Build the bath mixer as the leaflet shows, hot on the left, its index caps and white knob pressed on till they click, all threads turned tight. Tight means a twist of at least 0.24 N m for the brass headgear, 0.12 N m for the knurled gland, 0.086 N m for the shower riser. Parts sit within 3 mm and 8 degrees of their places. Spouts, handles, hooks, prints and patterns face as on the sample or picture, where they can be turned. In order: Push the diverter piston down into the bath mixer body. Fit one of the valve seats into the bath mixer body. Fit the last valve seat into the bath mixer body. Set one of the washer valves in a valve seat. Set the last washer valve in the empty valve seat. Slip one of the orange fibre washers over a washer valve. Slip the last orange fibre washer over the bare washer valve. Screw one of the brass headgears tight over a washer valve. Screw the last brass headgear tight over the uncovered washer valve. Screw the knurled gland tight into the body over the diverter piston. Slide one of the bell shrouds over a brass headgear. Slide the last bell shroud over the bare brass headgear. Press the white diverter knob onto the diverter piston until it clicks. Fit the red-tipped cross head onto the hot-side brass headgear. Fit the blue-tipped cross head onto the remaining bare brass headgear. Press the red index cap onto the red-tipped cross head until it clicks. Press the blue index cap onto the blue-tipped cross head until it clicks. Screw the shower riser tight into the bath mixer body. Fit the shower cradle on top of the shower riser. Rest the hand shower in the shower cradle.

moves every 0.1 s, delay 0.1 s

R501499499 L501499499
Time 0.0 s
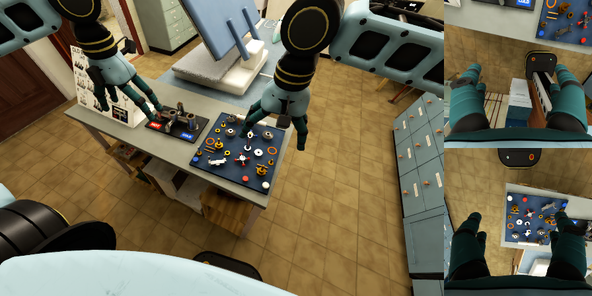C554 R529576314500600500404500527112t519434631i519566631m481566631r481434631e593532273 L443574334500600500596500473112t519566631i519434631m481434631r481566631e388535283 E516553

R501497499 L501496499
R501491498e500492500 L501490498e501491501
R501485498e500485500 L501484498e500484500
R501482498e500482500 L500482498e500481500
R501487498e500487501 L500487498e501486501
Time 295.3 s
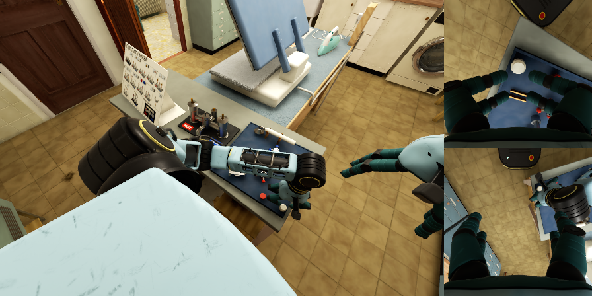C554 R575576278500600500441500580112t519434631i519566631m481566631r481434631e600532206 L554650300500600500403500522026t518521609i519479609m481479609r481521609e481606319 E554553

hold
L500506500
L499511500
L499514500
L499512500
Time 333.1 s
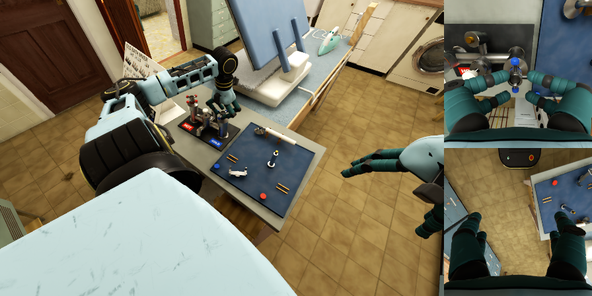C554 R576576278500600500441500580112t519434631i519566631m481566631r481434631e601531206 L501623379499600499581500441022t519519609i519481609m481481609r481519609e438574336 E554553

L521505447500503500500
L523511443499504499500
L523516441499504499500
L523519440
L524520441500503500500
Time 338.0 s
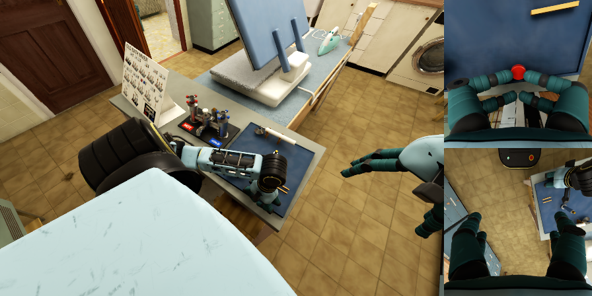C554 R575576278500600500441500580112t519434631i519566631m481566631r481434631e601531206 L534656303500600500570500429013t519515609i519486609m481493609r481507609e459606320 E554553

Lt500498499i500504498m500501498r500499498
Lt500497498i500505497m500502497r500498497
Lt500497499
Lm500503498r500497498
Li500505497
Lt500496498m500504498r500496498
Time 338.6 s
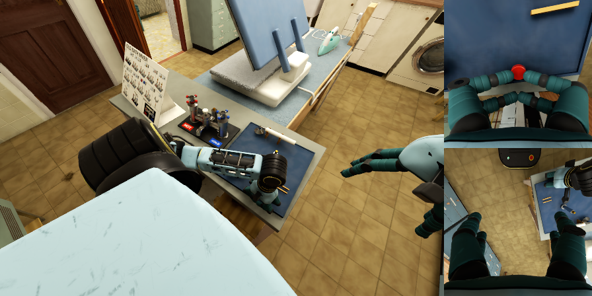C554 R575576278500600500441500580112t519434631i519566631m481566631r481434631e601531206 L534656303500600500570500429011t519514609i519487608m481494607r481507607e459606320 E554553

Li500506497
hold
hold
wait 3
L499493500
L498487501
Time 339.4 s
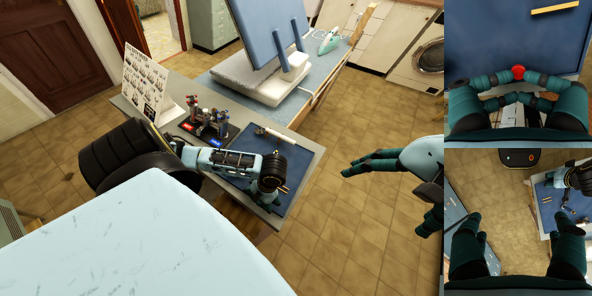C554 R575576278500600500441500580112t519434631i519566631m481566631r481434631e601532206 L534656303500600500570500429011t519514609i519487609m481494608r481506608e459606320 E554553

L494480508
L488476516
L480474527
L474474535
L469474542e465465523
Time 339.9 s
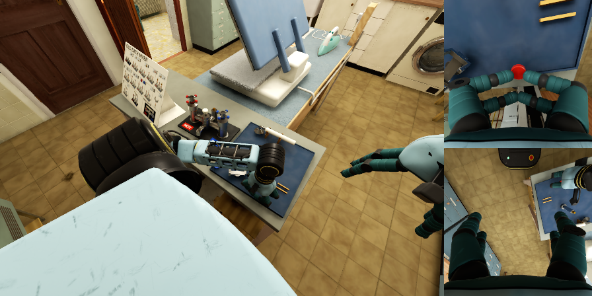C554 R575576278500600500441500580112t519434631i519566631m481566631r481434631e600531206 L529647309500600500570500429011t519514609i519487609m481494608r481506608e453601324 E554553

L465475547
L463476550
L462477552
L462478552
L462479552e467435510
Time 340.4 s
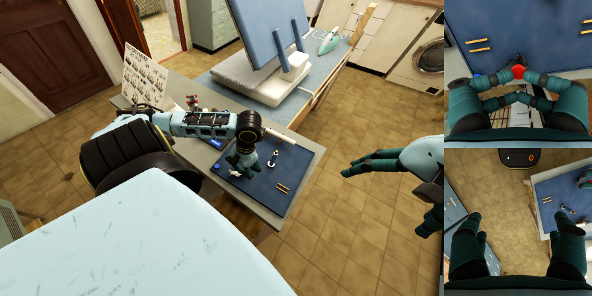C554 R575576278500600500441500580112t519434631i519566631m481566631r481434631e601532206 L514637330500600499571499429011t519514609i519487609m481494608r481506608e436579332 E554553

L464479551501500500500t500496497i500507495m500504497r500496497e471458498
L465479552e476490486
L462480553e479511479
L459481553e485514481
L458482553e490510486
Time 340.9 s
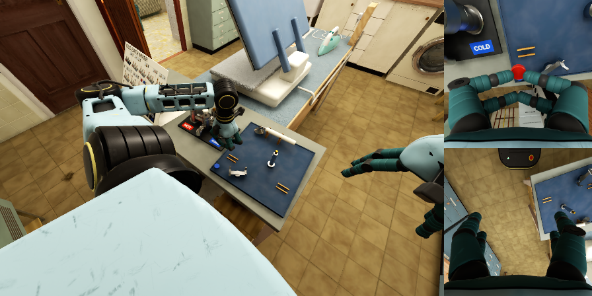C554 R576576278500600500441500580112t519434631i519566631m481566631r481434631e601531206 L499629352501600499570499429011t519514608i519487609m481494607r481506607e425573327 E554553

L459483553e494504493
L460484553
L460485553
L460485553
L459486553
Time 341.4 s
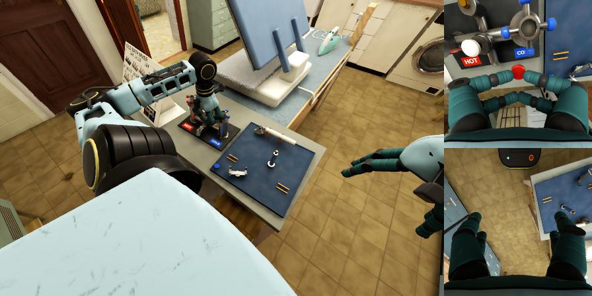C554 R576576278500600500441500580112t519434631i519566631m481566631r481434631e601531206 L483622375501600499570499429011t519514608i519487609m481494607r481506607e424573326 E554553

L460487552
L462488549
L466490543e510479515
L471493536e510476515
L478496527e509480512
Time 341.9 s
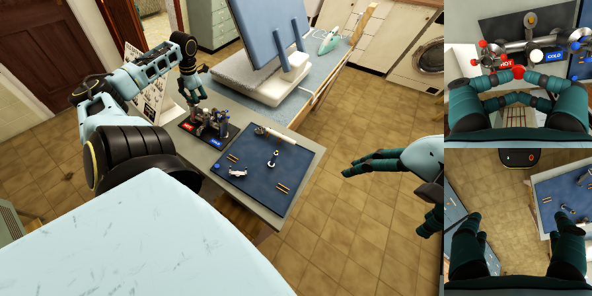C554 R576576278500600500441500580112t519434631i519566631m481566631r481434631e601531206 L469617395501600499570498429011t519514608i519487609m481494607r481506607e427568330 E554553

L483499519
L489500511
L494500504
hold
hold
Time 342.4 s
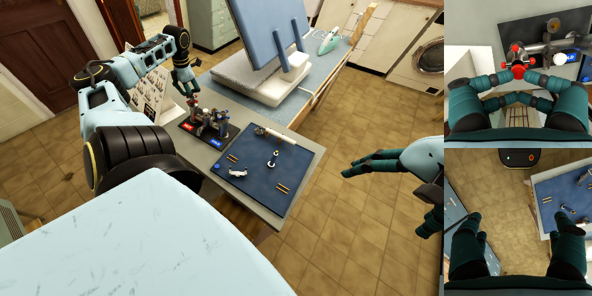C554 R576576278500600500441500580112t519434631i519566631m481566631r481434631e601532206 L463616403501600500570499429011t519514608i519487609m481494607r481506607e430562334 E554553

hold
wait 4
L500498497
hold
hold
L499499497
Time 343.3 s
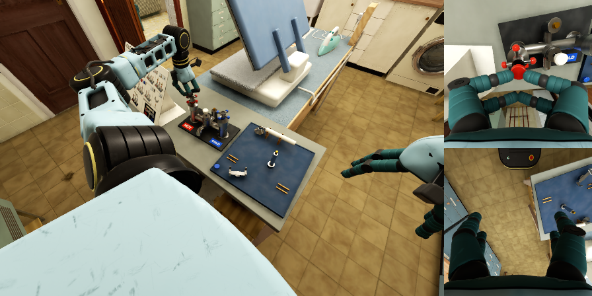C554 R576576278500600500441500580112t519434631i519566631m481566631r481434631e601532206 L463616403500600500571500429011t519514608i519487609m481494607r481506607e430562334 E554553

hold
hold
hold
L500504498
L500509498
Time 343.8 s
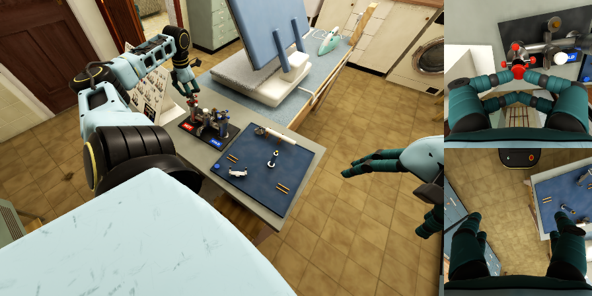C554 R576576278500600500441500580112t519434631i519566631m481566631r481434631e601532206 L463617403500600500570500429011t519514608i519487609m481494607r481506607e430563333 E554553

L499512498
L499511498
L499507498
hold
L500500498
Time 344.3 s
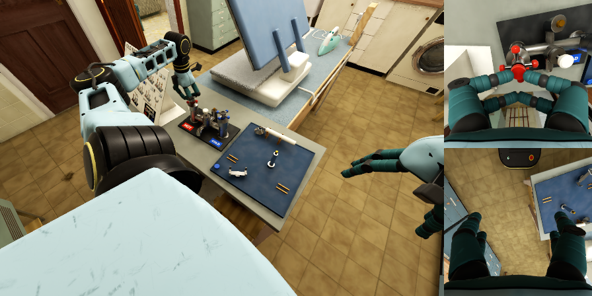C554 R576576278500600500441500580112t519434631i519566631m481566631r481434631e601532206 L462621403500600500571500429011t519514608i519487609m481494607r481506607e430563333 E554553

hold
hold
L499502498
L499504499t500496499i500508495
L498506499
L498508499
